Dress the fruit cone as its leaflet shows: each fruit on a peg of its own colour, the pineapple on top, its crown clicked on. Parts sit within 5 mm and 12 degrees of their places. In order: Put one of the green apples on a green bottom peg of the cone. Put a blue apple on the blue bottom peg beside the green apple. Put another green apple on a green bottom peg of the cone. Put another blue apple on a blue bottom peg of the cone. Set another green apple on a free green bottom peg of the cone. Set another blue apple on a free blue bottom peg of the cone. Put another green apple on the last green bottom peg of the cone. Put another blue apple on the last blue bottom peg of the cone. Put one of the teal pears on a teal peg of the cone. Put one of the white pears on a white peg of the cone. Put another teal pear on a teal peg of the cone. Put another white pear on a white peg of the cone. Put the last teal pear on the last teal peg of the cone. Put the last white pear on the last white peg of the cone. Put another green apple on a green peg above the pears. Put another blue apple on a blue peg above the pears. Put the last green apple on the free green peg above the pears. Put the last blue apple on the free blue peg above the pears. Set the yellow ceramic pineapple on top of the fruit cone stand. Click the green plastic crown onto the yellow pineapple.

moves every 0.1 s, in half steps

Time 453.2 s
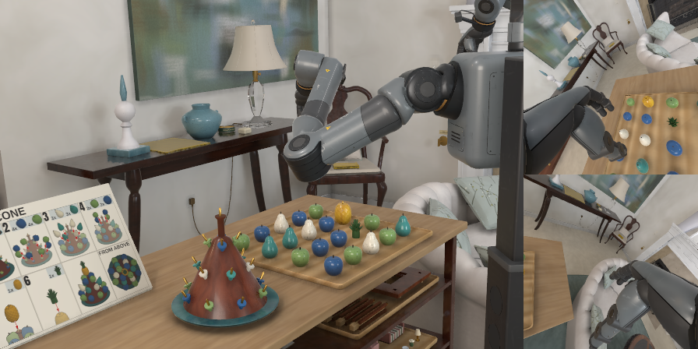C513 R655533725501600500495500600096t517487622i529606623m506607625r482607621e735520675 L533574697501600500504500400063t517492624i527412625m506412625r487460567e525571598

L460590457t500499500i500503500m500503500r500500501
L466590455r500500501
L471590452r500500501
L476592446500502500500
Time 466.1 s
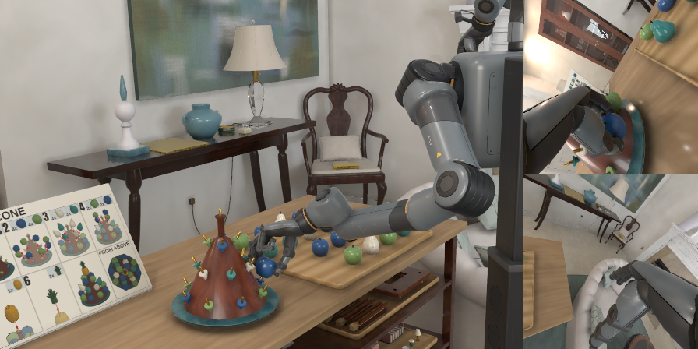C513 R655533724501600500495500600096t517487622i529606623m506607625r482607621e735520675 L499638608458588477579523444043t517485624i526425625m506425624r487458557e595578541

L495514497
hold
hold
Lt500487498i500506499m500506499
L500502500498502499500t500496500i500502500m500502500
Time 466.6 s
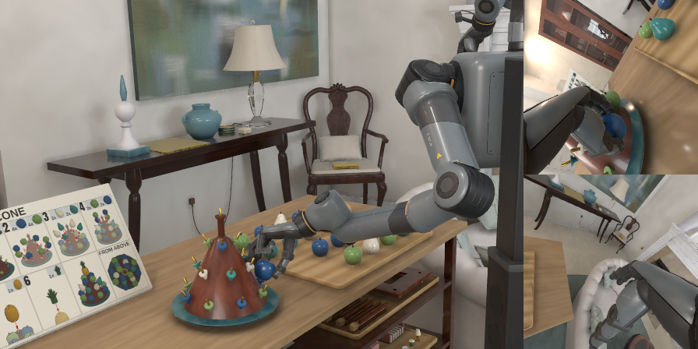C513 R655533724501600500495500600096t517487622i529606623m506607625r482607621e735520675 L498640607458588478579524444043t517485624i526425625m506425624r487458557e595579542

Lt500501500i500499500m500499500
L500502500498504499500t500501500i500499500m500499500
L502502499t500501500i500498500m500498500
L502498501500502500500t500502500i500498500m500498500
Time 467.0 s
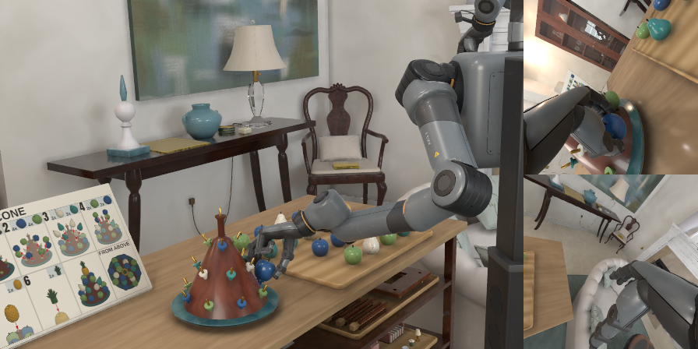C513 R655533725501600500496500600096t517487622i529606623m506607625r482607621e735520675 L498640607458588477578522441047t516487624i526423625m506423625r487458557e594578541

L505492503t500505500i501494500m500494500r500501501
L507486504t501506500i501492500m500492500r500501505
L509478512502498499500r500501505e496490491
L509472527504496499500t500502500r500501506e484494494
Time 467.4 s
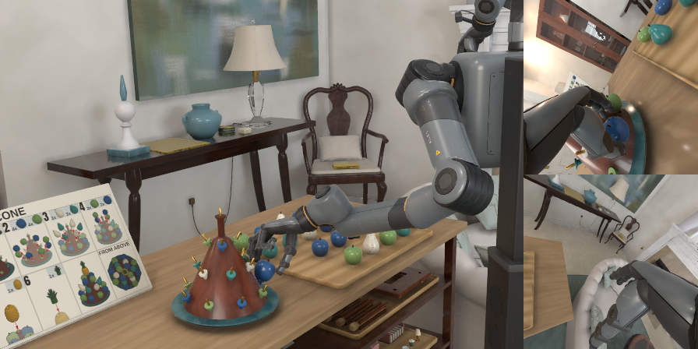C513 R655533725501600500496500600096t517487622i529606623m506607625r482607621e735520675 L500636609458588478578522442060t517492624i527416625m506415625r487459561e594577540

L496472557504502493500r500501505e451504500
L483478585503510489500i500499500m500499500e416516512
L475486602502514485500r500500502e397522525
L470492605504514484500e394522538
